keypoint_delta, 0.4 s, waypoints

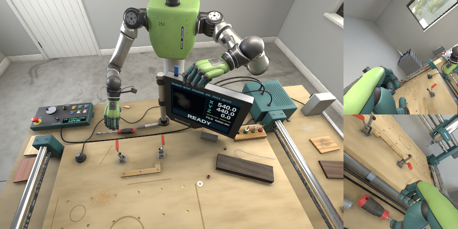R -302 786 551, -14 99 -6, 4 -6 -100, 50, tips 15 15 124, 21 79 126, 4 80 125, -12 80 122, -28 82 109. L 65 429 454, -46 87 -16, 83 48 26, 12, tips 17 -27 106, 17 -67 108, 6 -43 74, -10 -40 66, -21 -39 59. Camera 884, -1 79 61, 100 1 0

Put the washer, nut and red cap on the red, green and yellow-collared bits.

R498579499499500500502500500t500500500i500500500m500500500r500500500l500500500 L500500500504502501497498499t499500501i500500500m500500500r500500500l500500500
